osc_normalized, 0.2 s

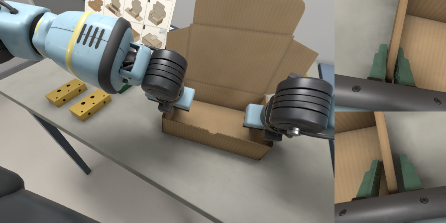R 551 -127 25, 52 -8 -85, 1 -99 10, 30. L 547 123 35, 53 6 -85, -1 -100 -8, 12. Base. Head 19 47. Camera 207 26 380, 65 22 -73, 32 -95 0

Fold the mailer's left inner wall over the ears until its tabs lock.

[0.008, 0.003, -0.004, -0.002, 0.002, 0.006, 0.45, -0.001, -0.004, -0.001, -0.005, 0.003, 0.003, 1.00, 0.000, 0.000, 0.000, 0.000, 0.000]
